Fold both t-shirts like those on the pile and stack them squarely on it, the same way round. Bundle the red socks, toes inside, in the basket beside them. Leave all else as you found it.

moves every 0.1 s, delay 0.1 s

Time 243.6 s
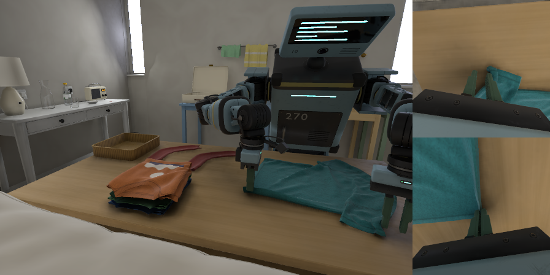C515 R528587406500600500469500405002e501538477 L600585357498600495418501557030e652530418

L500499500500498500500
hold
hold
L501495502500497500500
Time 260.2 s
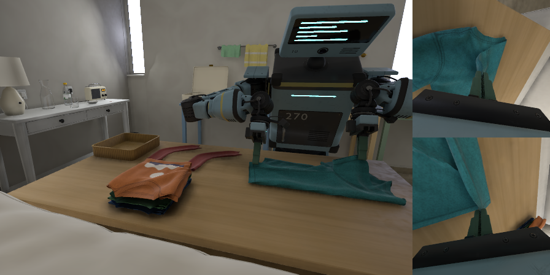C515 R538578434483587454470451418002e484541501 L620570420487591461469459414004e699531417

R500510501496500502500 L503519507498500501500
R500510500496500501500 L501520505498500501500
R500511500496500501500 L501520504498500501500
R500510499497500501500 L501518503498500500500
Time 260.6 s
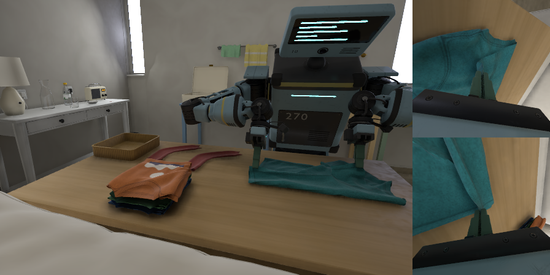C515 R538582434482584449472446421002e484544503 L621579423485590458470456415004e700536418

R500508499497500501500 L500516501498500500500
R500507499 L500512500
R499505499499500501500 L500508501
R500502499499500500500 L500504500
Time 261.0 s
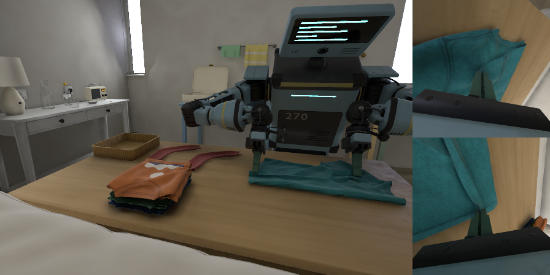C515 R538586434480581445472442423002e484546504 L621586424485589456470454417004e701541419

R500501500
hold
hold
hold
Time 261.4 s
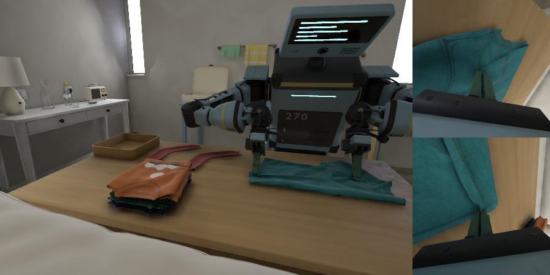C515 R538587434480581445472441424002e484546505 L621587424485589456470454417004e701541420

hold
R500499500 L500496499
R500498499 L499491498
R500497499 L498485496e499488496
R500496499e500495497 L498481494501500500500
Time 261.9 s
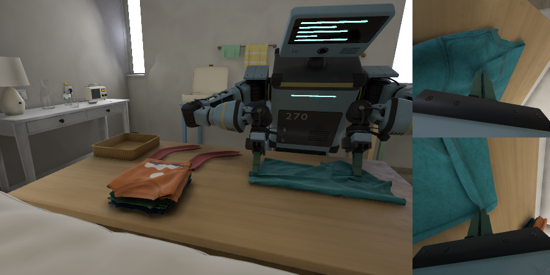C515 R538586434480581445472441424002e484546504 L621584424485589456470454416004e701540419

R499495498500500501500 L497481492502500500500
R499495498 L497482490
R500496498 L496482488501500500500
R500496498 L495482487502500499500
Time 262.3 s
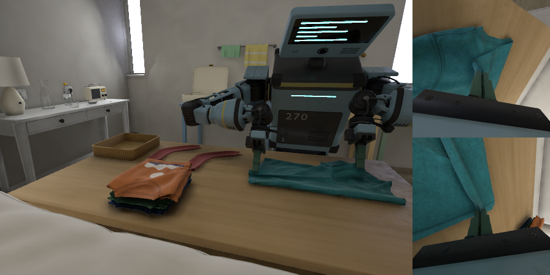C515 R538584433480581445473441424002e484545503 L620576420485589458470455416004e700535418

R499495497 L494482484
R498495497501500500500 L493484482501501500500
R499496498 L494486483501500500500
R500498499501500499500 L496491488501500499500
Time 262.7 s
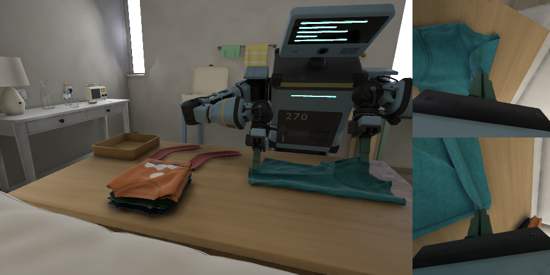C515 R537582432480581446473442423002e484544502 L617568412485591460470458415004e699530417

R500500500 L499498496500500500500
R500501501500500500500 L501505504499500501500
R501503503499500501500 L504513510498500501500
R501505504 L505518513497500501500
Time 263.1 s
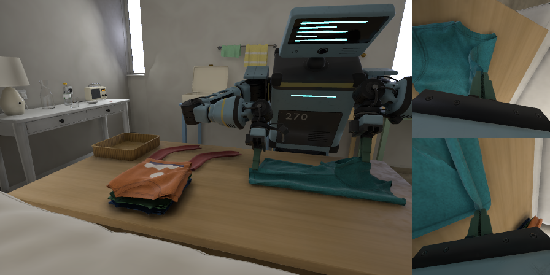C515 R538583432480581446473442423002e484544502 L617569412485590459470457415004e699531417

R501505504499500500500 L505520514497500501500
R501504503 L504521512498500501500
R501504502 L503521509498500501500e504508502
R501504502 L503520507497500501500e502510503
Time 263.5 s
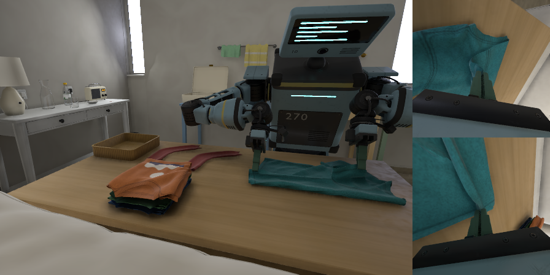C515 R538584434480581445473441424002e484545503 L619577417484589457470454416004e700535418

R500504502 L502517505497500501500e501510503
R500503501 L502515503498500500500
R500503500 L501511502499500500500
L500507501499500501500
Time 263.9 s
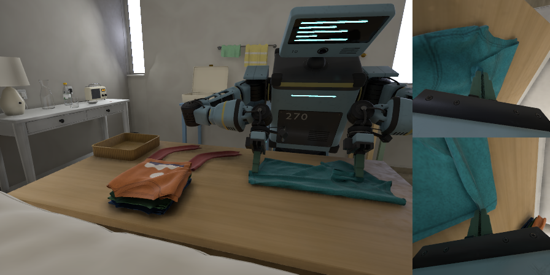C515 R538586434480581445473441424002e484545504 L620585419483587453471450418004e701539419

L500504501
hold
hold
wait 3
R501498502501500500507 L501499502501500499506
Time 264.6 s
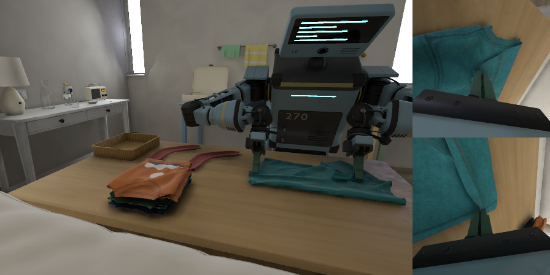C515 R538586434480581445473441424002e484546504 L620586420482586453471450419004e702540420

R502497505503500499519 L502498504502500498517
R503498508505500498500 L502498507504500498500
R503499510507500498505 L503499509507500498507
R504501511508500498500 L504501510508500497500
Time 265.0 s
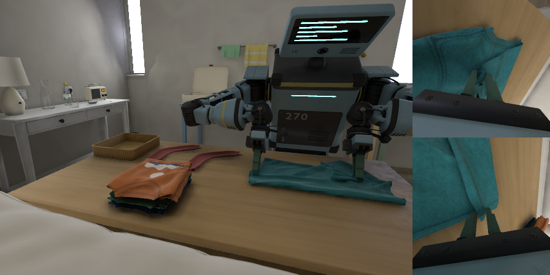C515 R539585436481584448472445421021e484545504 L621585421484588456470453417021e701540419

R504503511508500497504 L504503511509500496504
R504503511508500497500 L504503512509500497500
R504502511508500497500 L504501512509500497500
R504500512508500497500 L504500512509500497500
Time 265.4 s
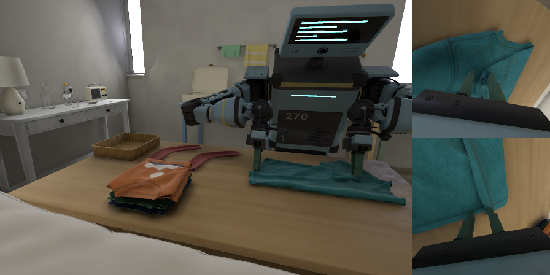C515 R541586441485590459470456416030e484544503 L622586426489594467468466412030e701539419

R504498512509500497500 L504498512508500497500
R504497511509500497500 L504496511508500497500
R504496509508500498500 L503495510508500497500
R503495508506500498500 L502494508506500498500
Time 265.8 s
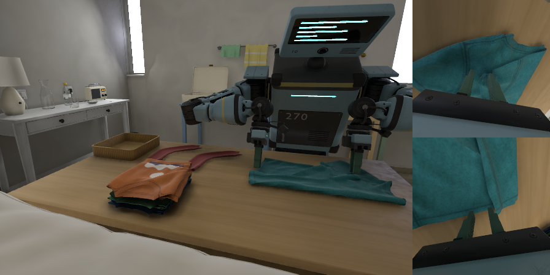C515 R543586446489595470468468411030e484543502 L624585431493598480467479408030e701539419

R503494507505500498500 L502493506504500499500
R504492506504500499500 L502492506503500499500
R504491505504500499500 L502492505503500499500
R504490505505500498500e501492494 L502491505503500499500
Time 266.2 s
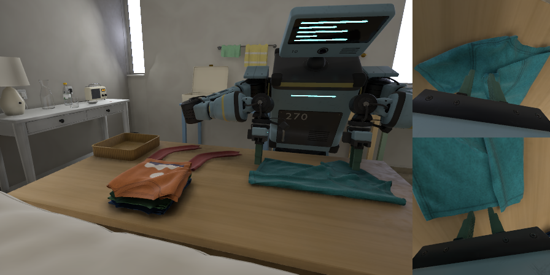C515 R544583449492597478467476409030e485542500 L625582434495599487467486407030e700538419

R504489504505500498500 L502489505503500499500
R504487503504500499500 L501488504503500499500
R504487502504500499500 L501488503503500499500
R504488501504500499500e502491493 L501489502503500499500e498490498
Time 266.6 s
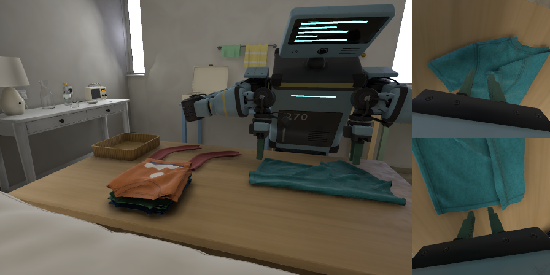C515 R546578451494599484467483407030e485539498 L626578436497600491466491406030e699536418

R503489501503500499500e502489494 L500490501502500499500
R502491500502500499500e501489496 L500492500501500499500
R502495500e501491497 L500494500501500499500
R501498500501500500500e500493498
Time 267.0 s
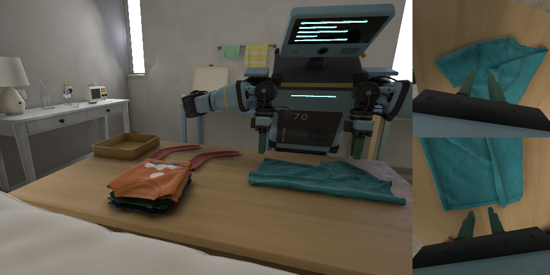C515 R547573451496599489466488407030e486535495 L626573437498600494466494406030e699532417

hold
hold
hold
B496500500
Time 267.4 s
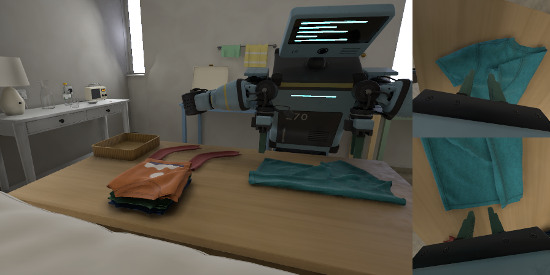C515 R548573451496599490466489406030e486533495 L626573437499600495466495406030e698532417

B483500500
R500499501 B467500500
B456500499
B453500499
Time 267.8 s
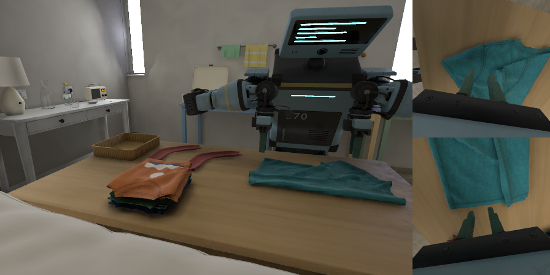C515 R550573460496599490466489406030e489533506 L629573446499600495466495406030e702532429

B460499500
B476499500
hold
hold
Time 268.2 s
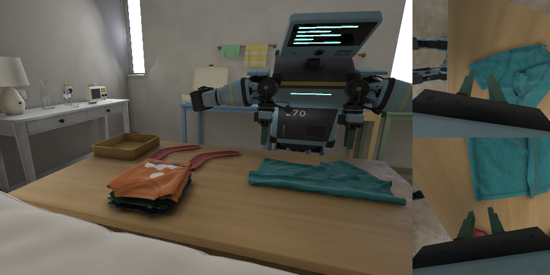C515 R555572475496599489466488407030e493533518 L633572461499600494466494406030e706532440

hold
hold
hold
hold
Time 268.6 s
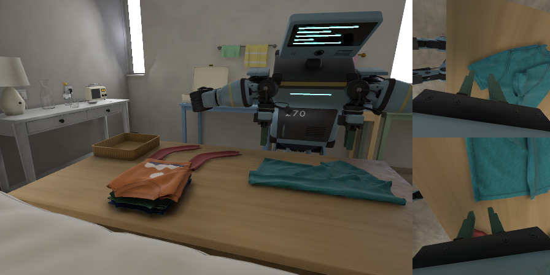C515 R554573473496599490466489407030e493533517 L633573459499600495466495406030e705532439

hold
R502503499501501500500 L500503503
R505506498502501499500 L500506507501500500500
R508510497503502499500 L499510510
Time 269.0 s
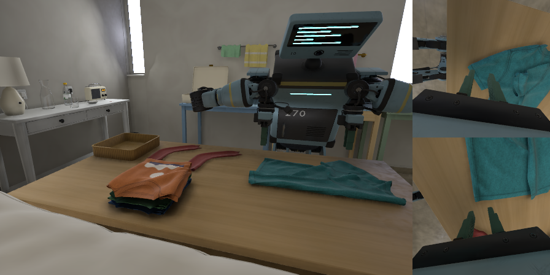C515 R555573473496600491465490407030e493534516 L633573460499600495466495406030e705533439

R510513496503502498500 L499513512502500500500
R509515496504503498500 L499515511
R507516497504503498500 L499516509501501500500
R505516498 L499517507
